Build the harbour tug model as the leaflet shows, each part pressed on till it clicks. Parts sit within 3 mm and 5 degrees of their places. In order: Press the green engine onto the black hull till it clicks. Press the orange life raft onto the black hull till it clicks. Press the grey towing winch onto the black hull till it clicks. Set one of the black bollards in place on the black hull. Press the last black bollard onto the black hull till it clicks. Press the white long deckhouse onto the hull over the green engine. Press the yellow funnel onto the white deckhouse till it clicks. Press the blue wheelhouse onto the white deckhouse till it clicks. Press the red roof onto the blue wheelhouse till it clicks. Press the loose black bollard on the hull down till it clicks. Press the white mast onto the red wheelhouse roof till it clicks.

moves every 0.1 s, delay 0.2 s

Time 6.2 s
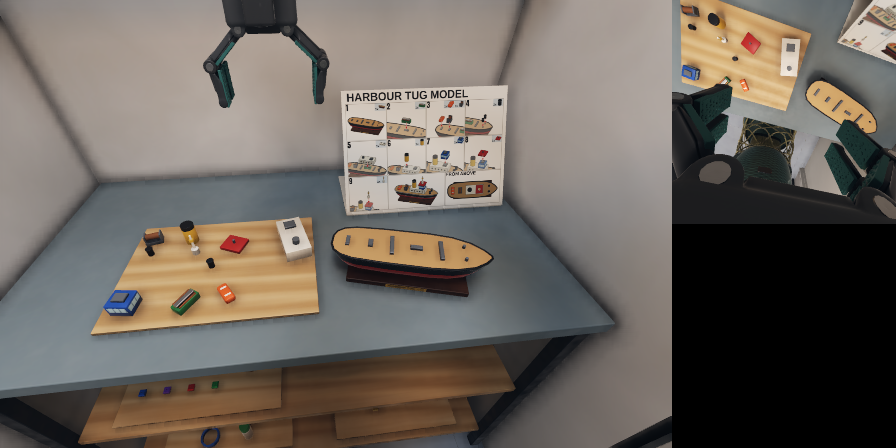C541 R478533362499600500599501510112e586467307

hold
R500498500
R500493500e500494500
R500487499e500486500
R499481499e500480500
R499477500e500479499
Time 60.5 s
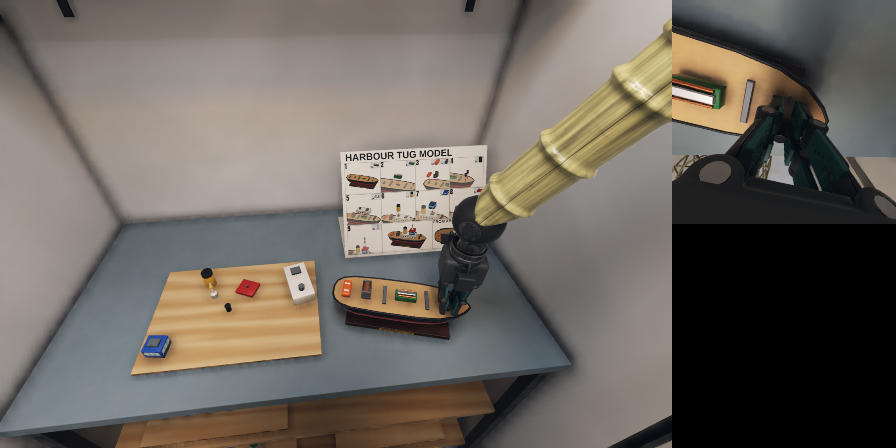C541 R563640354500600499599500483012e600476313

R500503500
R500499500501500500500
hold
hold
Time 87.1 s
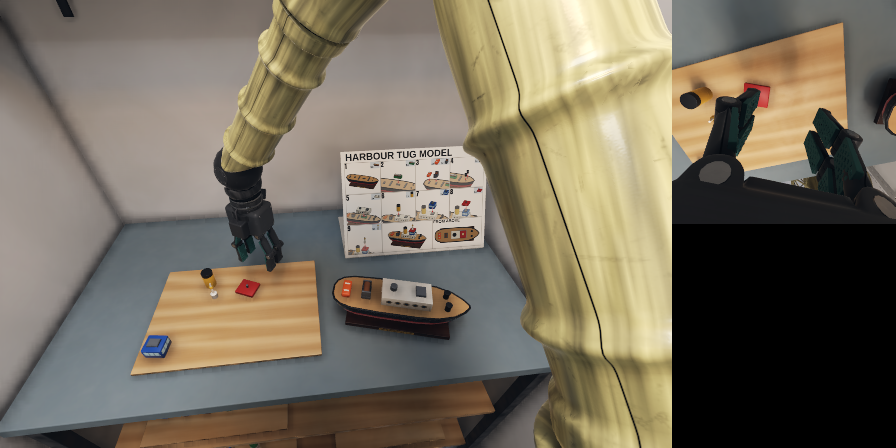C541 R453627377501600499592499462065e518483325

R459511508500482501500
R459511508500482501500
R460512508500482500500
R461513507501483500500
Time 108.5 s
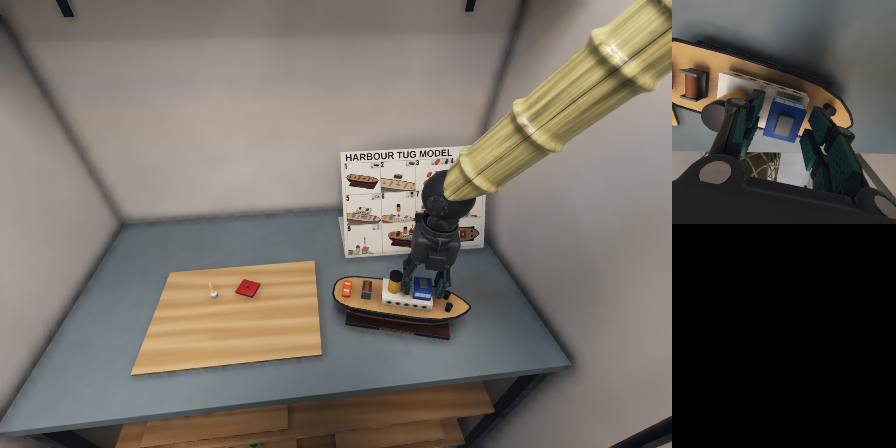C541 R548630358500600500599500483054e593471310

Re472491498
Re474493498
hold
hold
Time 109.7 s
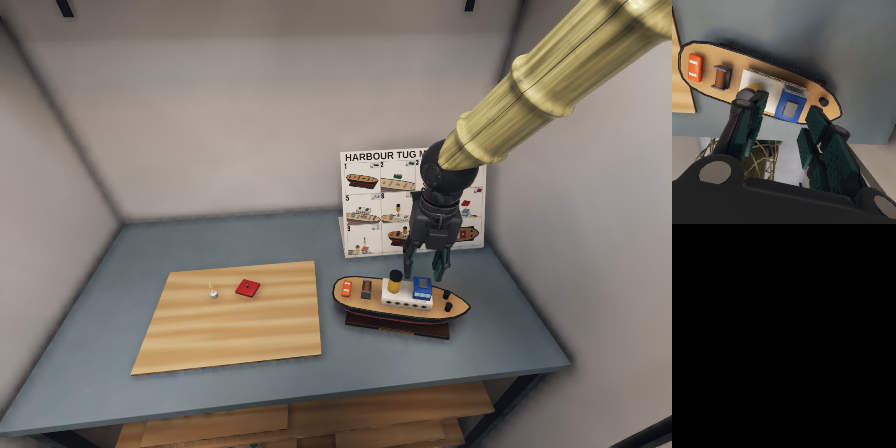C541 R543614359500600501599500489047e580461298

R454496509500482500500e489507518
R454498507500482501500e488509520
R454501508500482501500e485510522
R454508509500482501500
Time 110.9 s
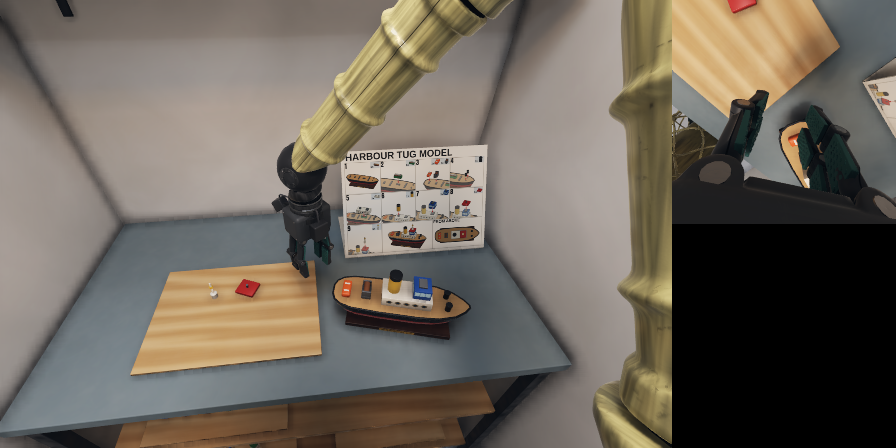C541 R484623369501600500576499565047e554475325

R454524508500483501500e471529525
R455526508501483501500e471531524
R455527508501482501500
R456527507500483501500
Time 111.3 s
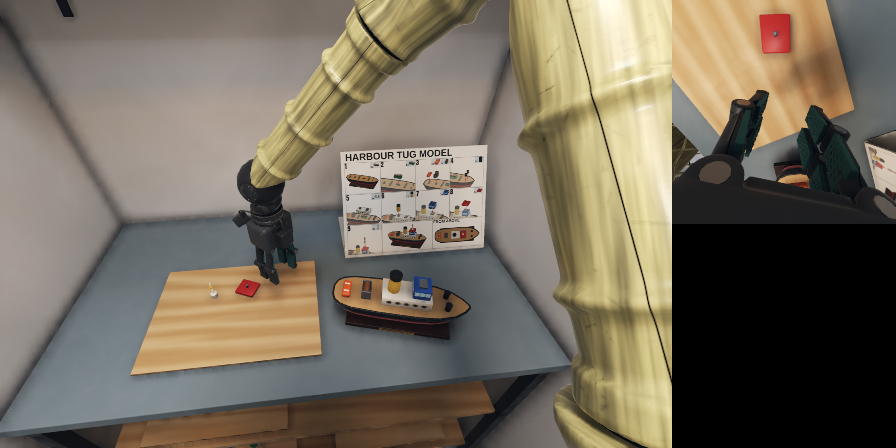C541 R464633373501600499557500582047e540487336

R460525507500485501500
R471522506501488501500
R481517503501492501500
R491509501
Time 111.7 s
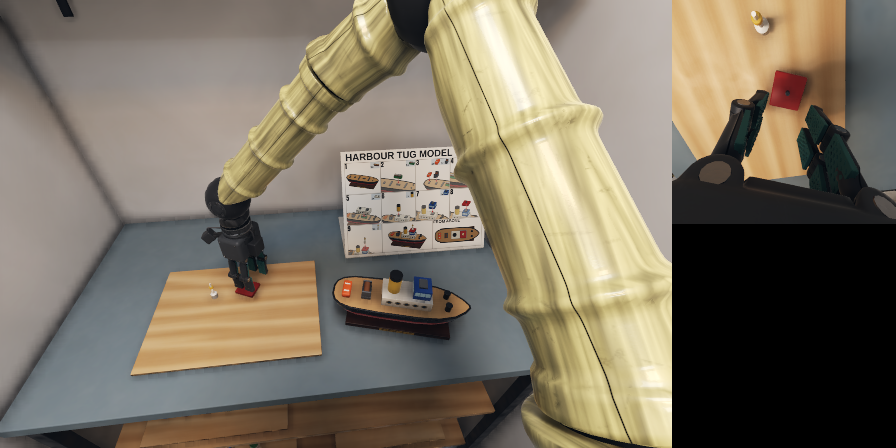C541 R446645376501600499535500594047e527501345

R498503500
hold
hold
R500508502500500500511
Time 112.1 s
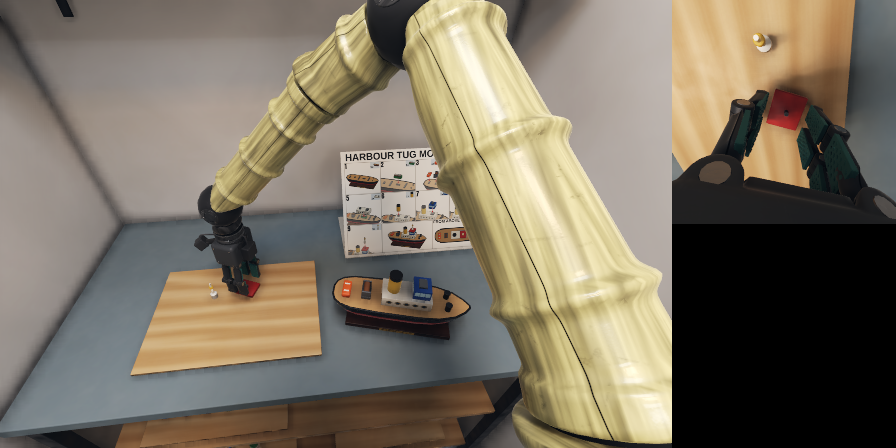C541 R442648377500600500530500595047e523506347

R500516503
R499517502
R499513501e497510505
R500507500
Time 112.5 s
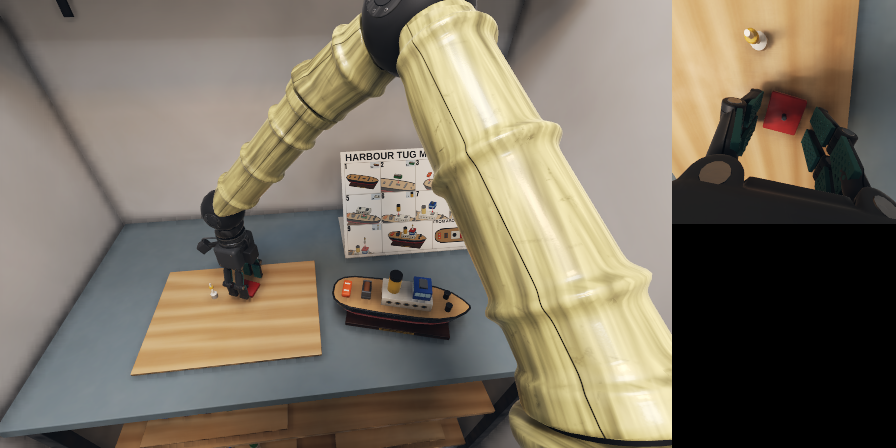C541 R443653378500600500530500595058e522508348

hold
hold
R500500499
R500500499500500500460
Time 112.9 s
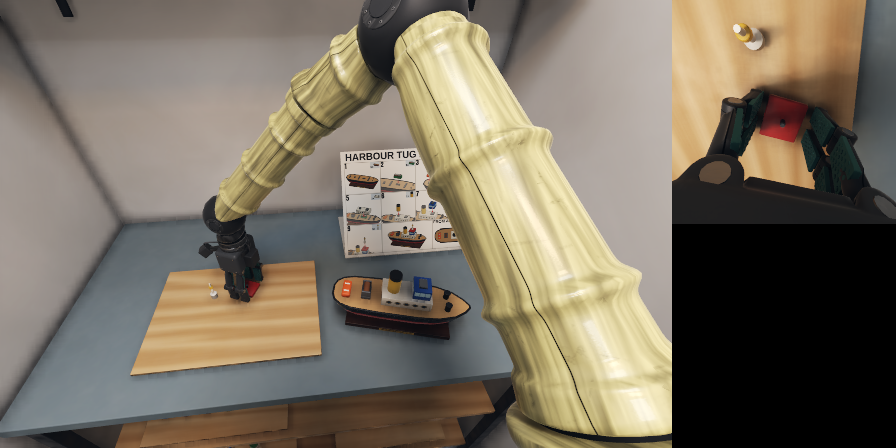C541 R442655378500600500531500595058e521511349

R500500500500500500460
R500500500500500500460
R500500500500500500460
R500500500500500500490
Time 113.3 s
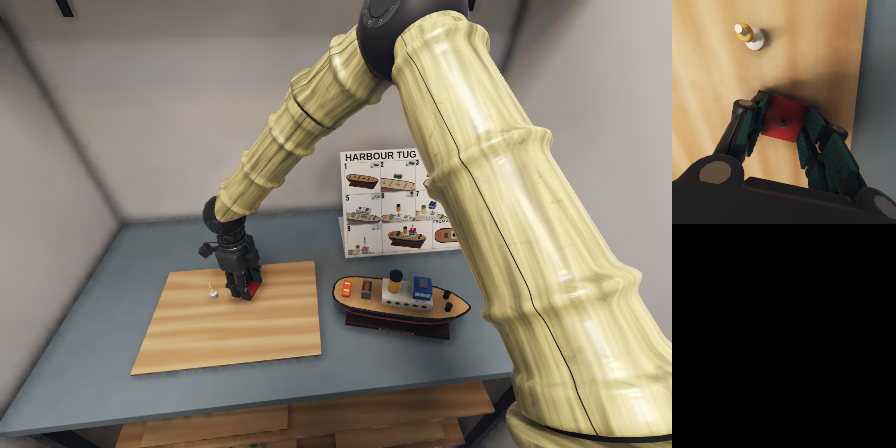C541 R442655378500600500530500595044e521511349

R500500500500500500490
R500500500500500500490
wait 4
R501490499
R504479499500502500500
R516471497500507500500
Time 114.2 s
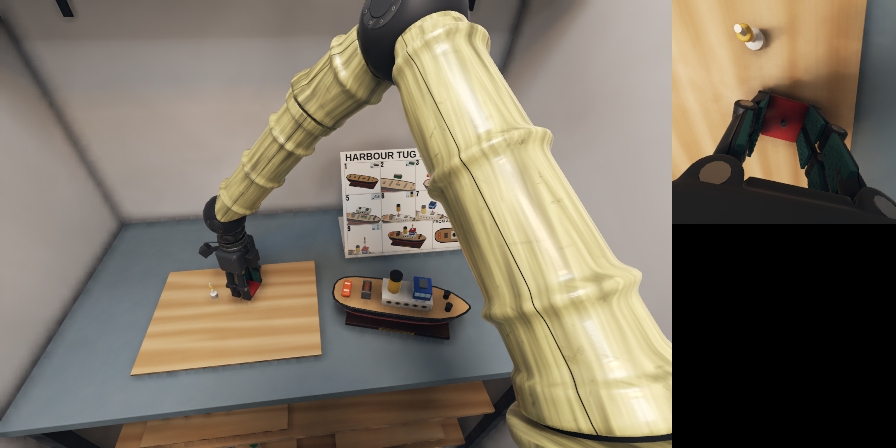C541 R443655378500600500530500595043e521511349

R529469494500511500500
R538470493500514500500e530467484
R543472492500516499500e532468483
R545474492499517499500e532469481
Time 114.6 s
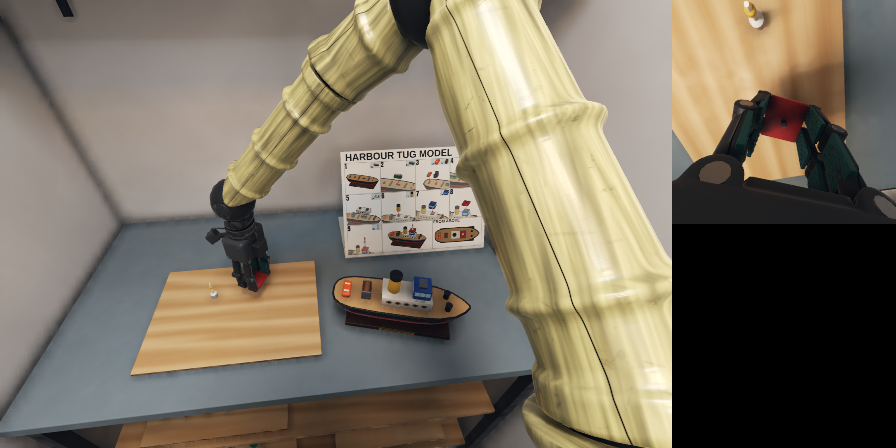C541 R451643376499600501542499591043e528501345

R544474491499518499500e531470479
R544475491499518499500e531472478
R545476492500517500500
R545477492500517500500
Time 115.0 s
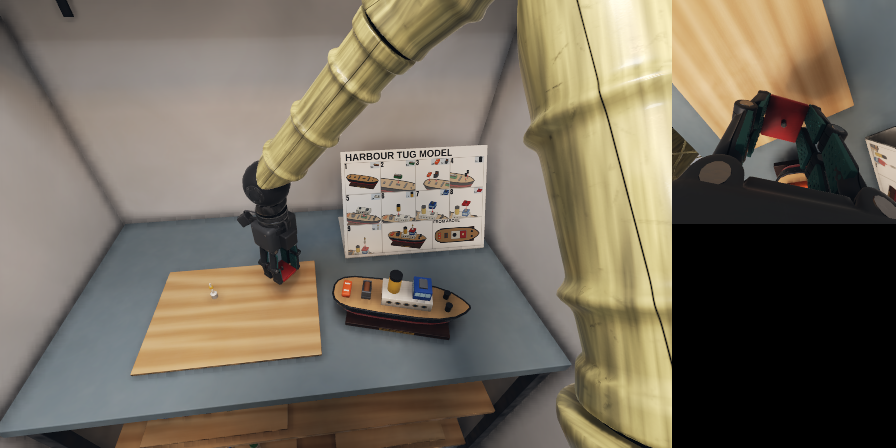C541 R471631372500600501564500577043e542487336

R545478491499518499500
R545479492499518499500
R545480492499517499500e530481474
R545481492500517499500e530482474
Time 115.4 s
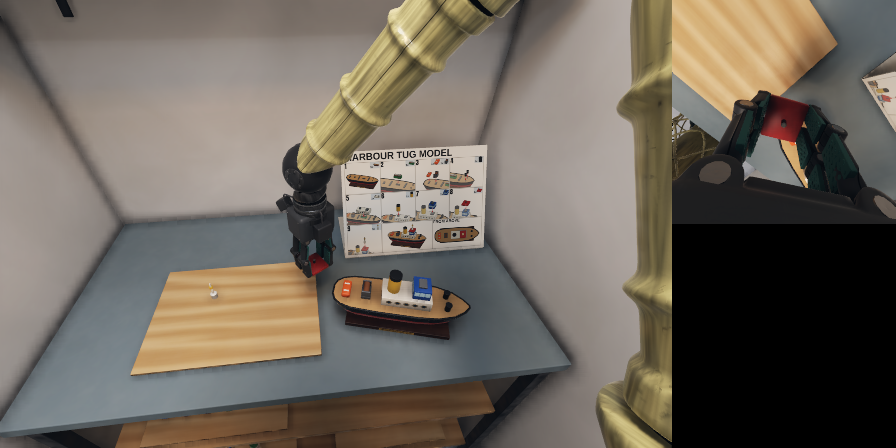C541 R490621369500600500582500557043e555475325

R545483492500518499500e527483472
R544484491500518499500
R544486491499517499500
R545493492499517499500
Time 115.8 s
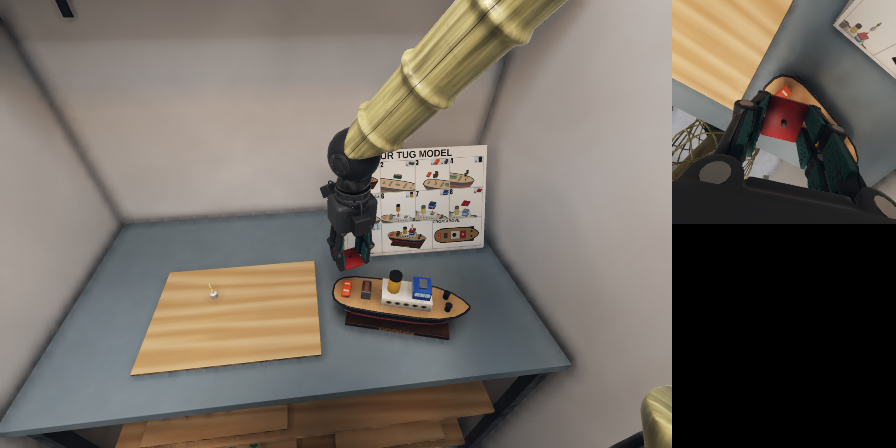C541 R510613365500600500594500534043e568467312

R545501492500518499500
R545505493500518499500e514494484
R544507492500517499500e515496487
R542511492500516499500
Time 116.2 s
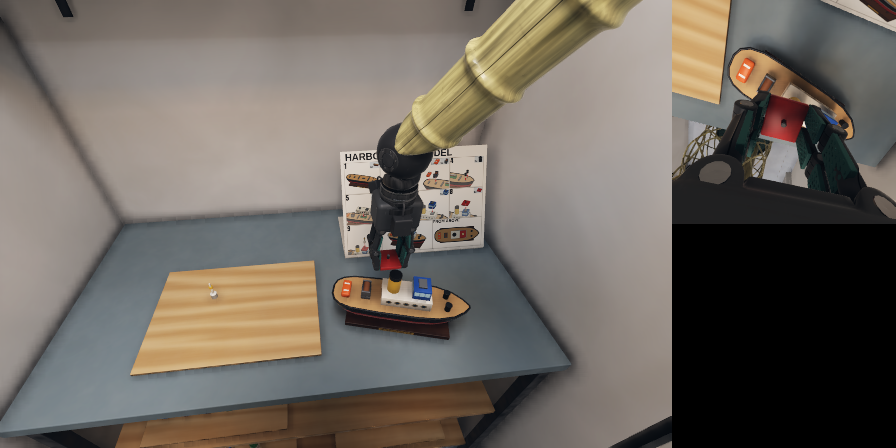C541 R529611361500600500600500508043e577461301

R537515493500515499500
R522519496500509499500
R509519498500504499500
R502512500
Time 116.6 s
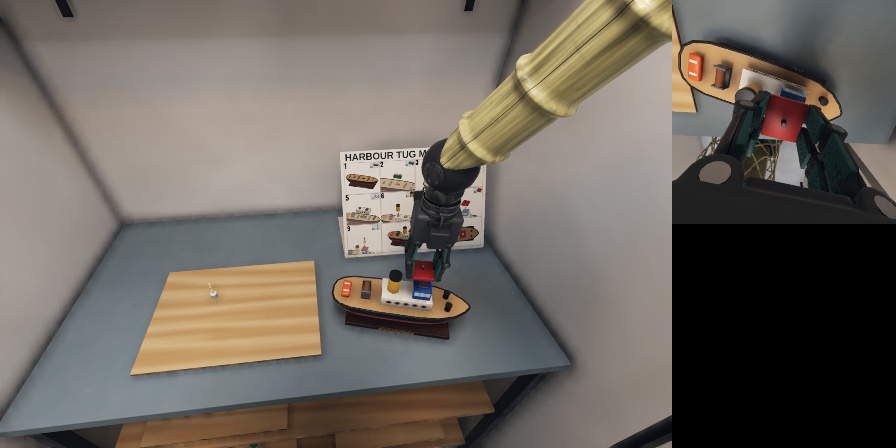C541 R546617358500600500599500485043e582461298

hold
R500500499
hold
hold
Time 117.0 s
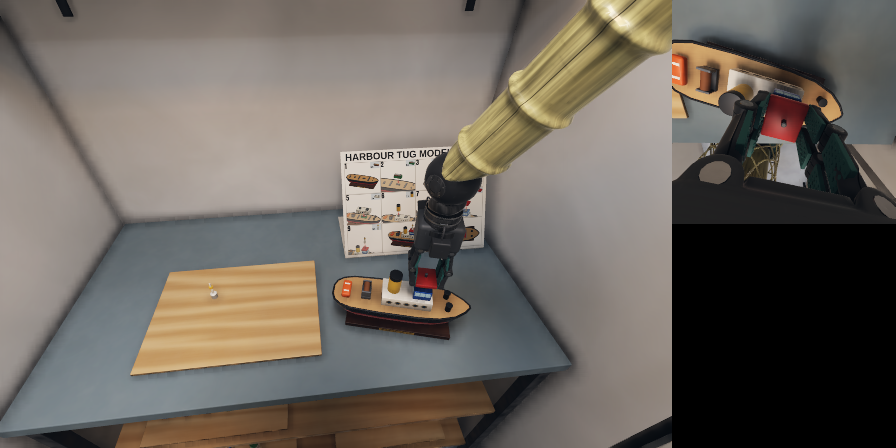C541 R548621358500600500599500483043e579462301

R499503500
R499506500
R499507500
R499505500
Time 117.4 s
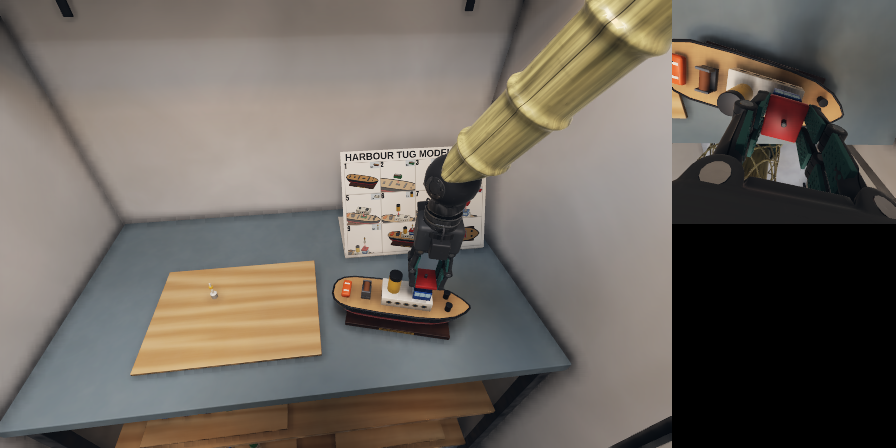C541 R548622358500600500599500483043e579462302

R499505500
R500506500
R500507500
R500509499
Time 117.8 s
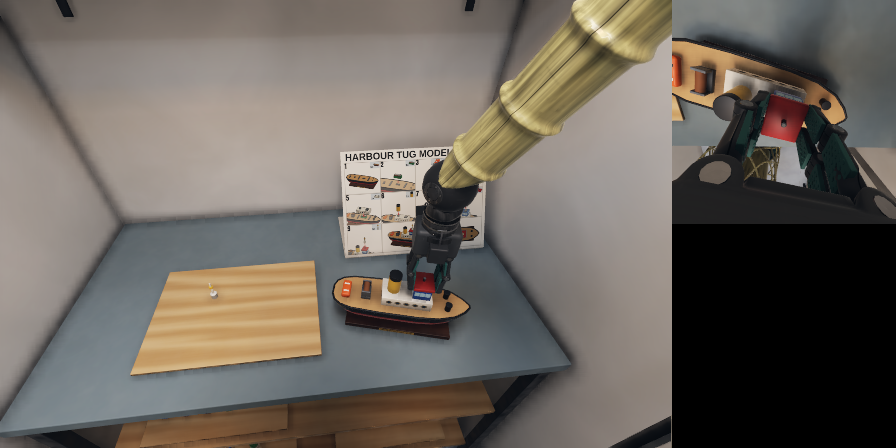C541 R547625358501600500599499483043e577463305

R500509499
R500511499
R500512499
hold
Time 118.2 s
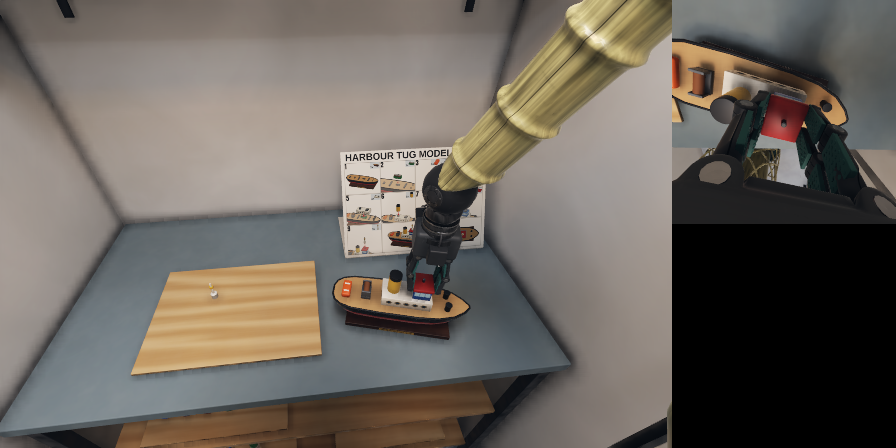C541 R548626359500600500599500483043e577464306

hold
R500505500
R500500500
R500499500500500500500
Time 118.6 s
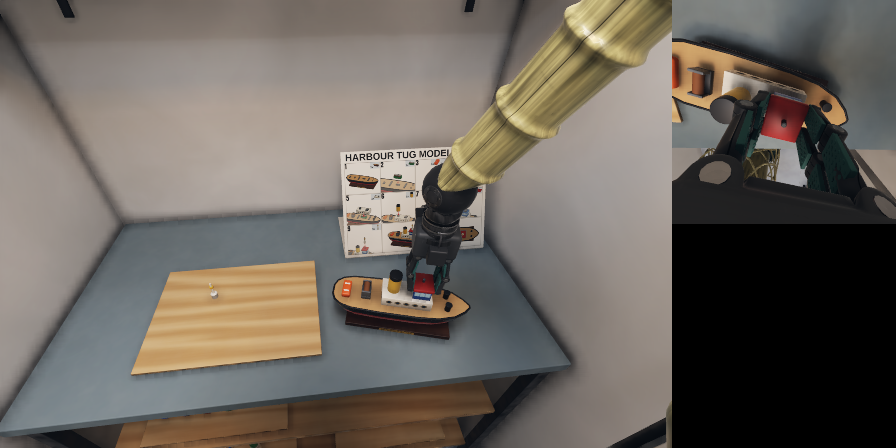C541 R548626359500600500599500483043e576464306

hold
hold
R500500500500500500510
hold
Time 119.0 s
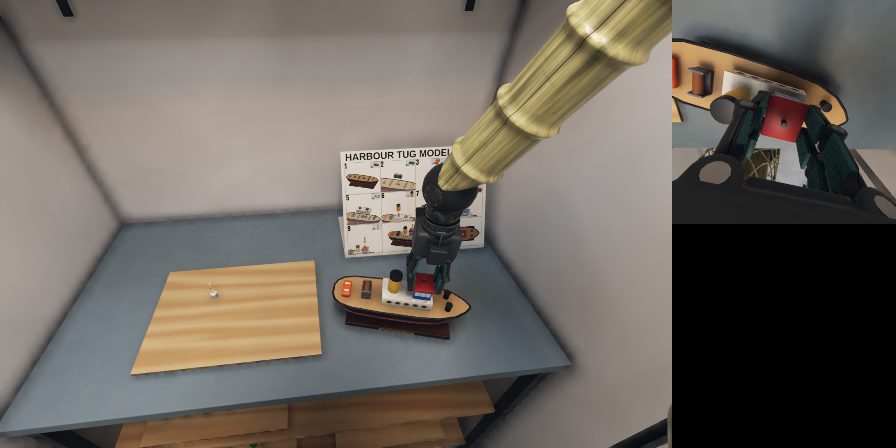C541 R548626358500600500599500483043e576464305

hold
R500499500
R500490500e510497492
R501479498e518493481
R510472492500500501500e523489470
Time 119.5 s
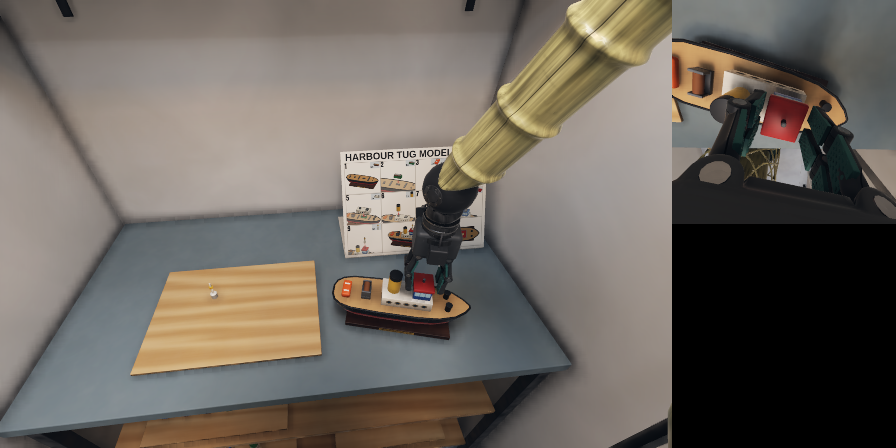C541 R548625358501600500599500483054e576464305

R520474485e525489465
R528490479e523494472
R532508476e517499485
R522519483e506503502
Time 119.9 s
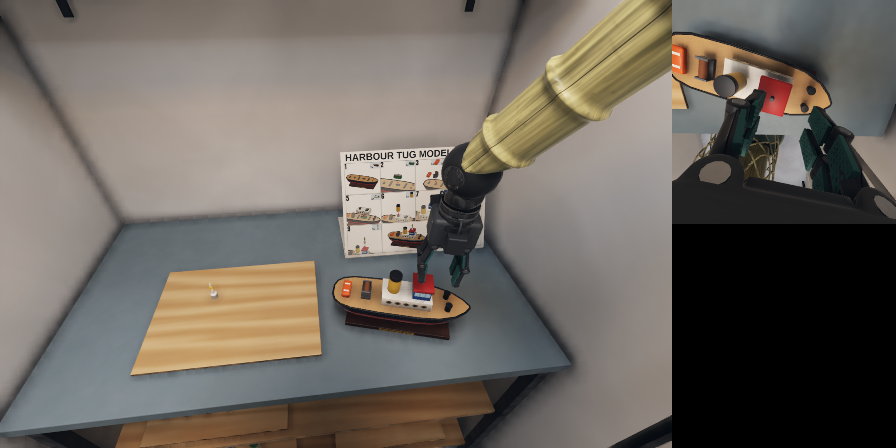C541 R554615354499600501599501483053e586460294

R509520493
R502513499
R500504500
hold
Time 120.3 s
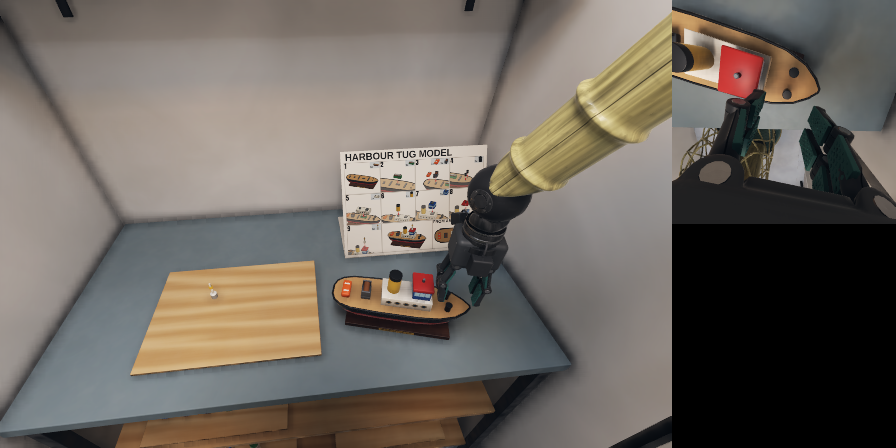C541 R562622348499600500599501483053e590460292

hold
R499501500500500499460
R499503501500500499460
R500508500500500500460
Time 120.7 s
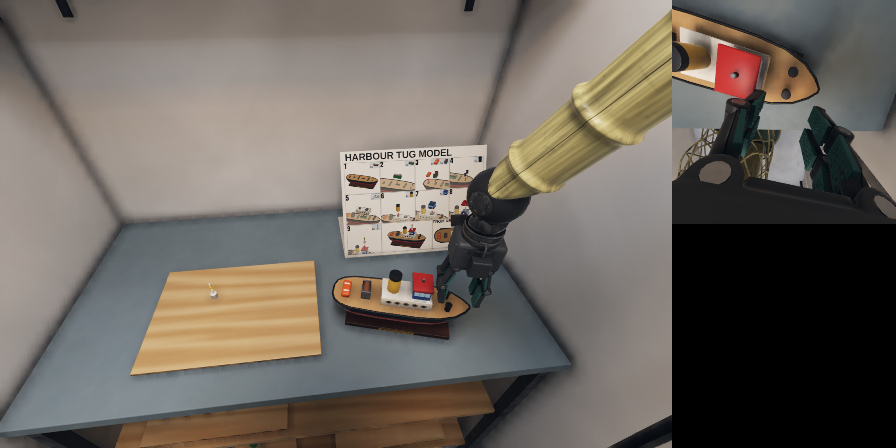C541 R562622348500600500599500483053e589461293

R500514500500500500470
R500519500
R499519500
R499517500
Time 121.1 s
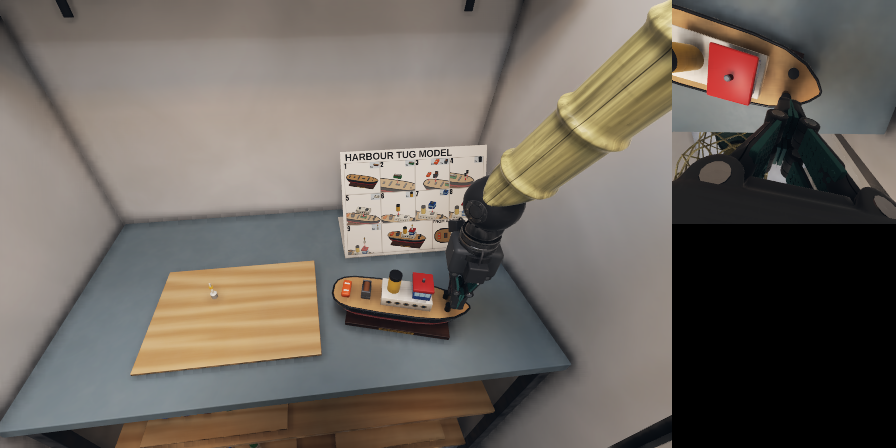C541 R562627348500600500599500483000e586462298

R500514499
R500509499
R500505500
R500503500
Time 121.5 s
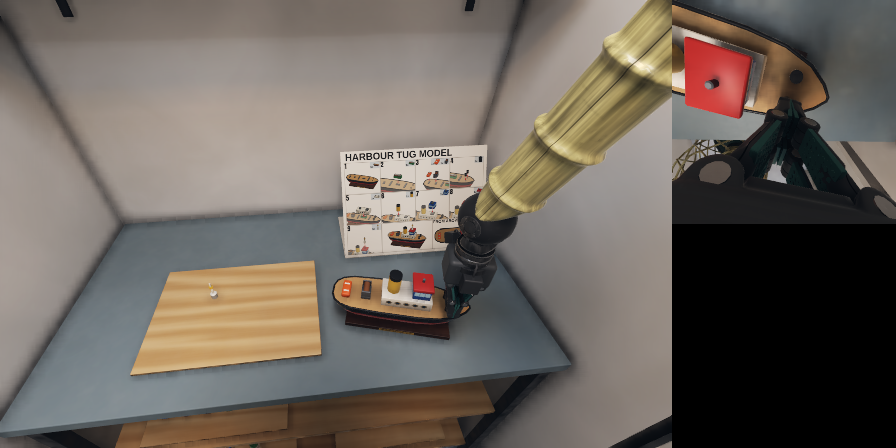C541 R562634348500600500599500483000e581465306

R500504500
R500505500
R500507500
R500511500
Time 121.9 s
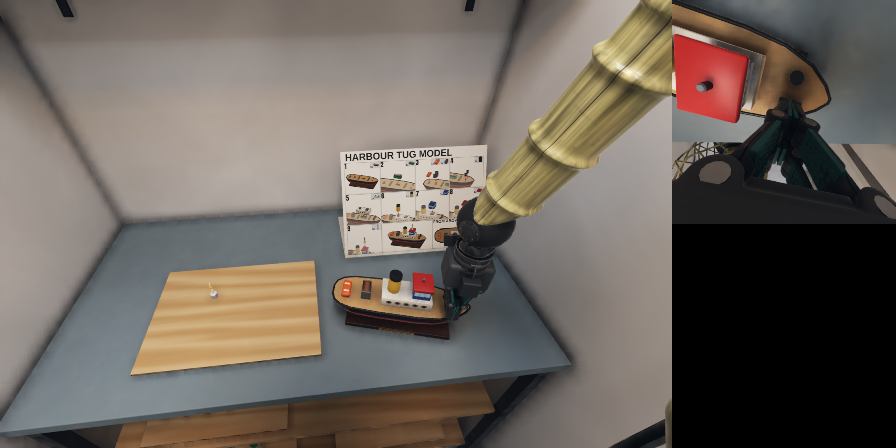C541 R562636348501600500599500483000e580466308

R500513500
R500513500
hold
hold
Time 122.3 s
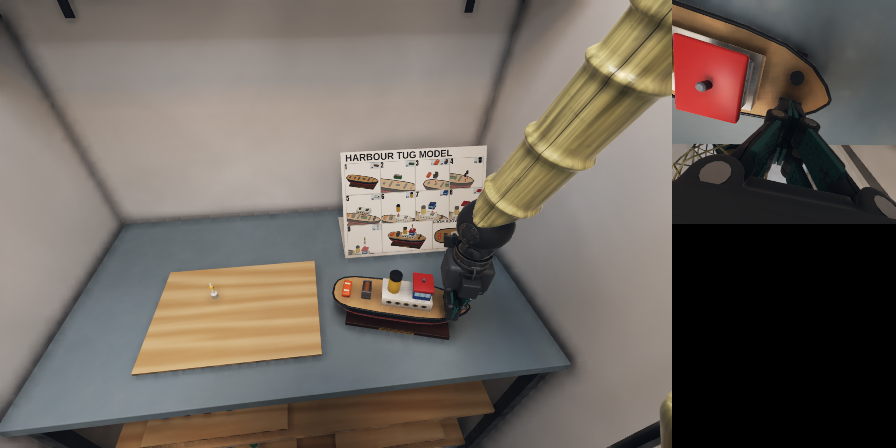C541 R562636349501600502599499483000e578466309

R500507500
R499502500
hold
R499502499
